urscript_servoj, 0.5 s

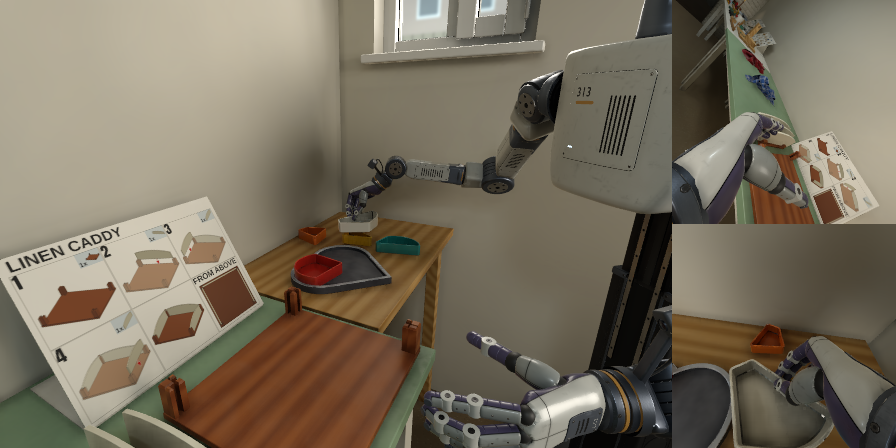R joints -18 43 30 93 46 -52 43, 454 -596 93, 36 32 -88, 62 -79 -3, 0, tips 16 40 123, 22 54 125, 6 52 125, -12 48 122, -28 50 110. L joints -19 24 6 114 64 -10 55, 516 272 198, 67 -74 1, -74 -66 8, 96, tips 15 12 123, 21 -106 124, 4 -106 125, -13 -107 122, -28 -104 102. Torso joints 796. Base. Camera 700 582 494, -15 -93 -33, -99 16 -2
servoj([-0.3093, 0.7530, 0.5282, 1.6302, 0.8104, -0.9139, 0.7462]) # right
rq_move(255) # right
set_thumb([0.016, 0.040, 0.123]) # right
set_index([0.022, 0.054, 0.125]) # right
set_middle([0.006, 0.052, 0.125]) # right
set_ring([-0.012, 0.048, 0.122]) # right
set_little([-0.028, 0.050, 0.110]) # right
servoj([-0.3335, 0.4165, 0.1038, 1.9975, 1.1190, -0.1795, 0.9578]) # left
rq_move(0) # left
set_thumb([0.015, 0.012, 0.123]) # left
set_index([0.021, -0.106, 0.124]) # left
set_middle([0.004, -0.106, 0.125]) # left
set_ring([-0.013, -0.107, 0.122]) # left
set_little([-0.028, -0.104, 0.102]) # left
set_torso([0.796])
set_base([0.000, 0.000, 0.0000])

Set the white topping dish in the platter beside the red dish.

servoj([-0.1248, 0.8463, 0.2336, 1.5889, 1.1765, -0.9206, 0.2946]) # right
set_thumb([0.019, 0.075, 0.105]) # right
set_index([0.019, 0.035, 0.115]) # right
set_middle([0.005, 0.042, 0.120]) # right
set_ring([-0.011, 0.044, 0.119]) # right
set_little([-0.028, 0.050, 0.109]) # right
servoj([-0.3343, 0.4179, 0.1037, 1.9975, 1.1204, -0.1785, 0.9577]) # left
set_base([0.000, 0.000, -0.0005])
